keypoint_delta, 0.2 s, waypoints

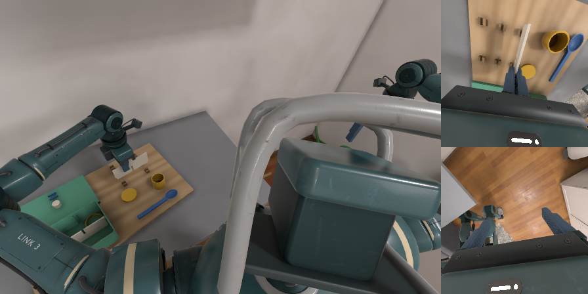R 492 449 496, 0 100 0, 97 0 24, 110. L -266 623 456, 0 100 0, 69 0 -72, 3. Base. Camera 725, 6 74 67, 100 -9 0

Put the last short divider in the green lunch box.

R500500500 L494477476498500504501500494 B500500500
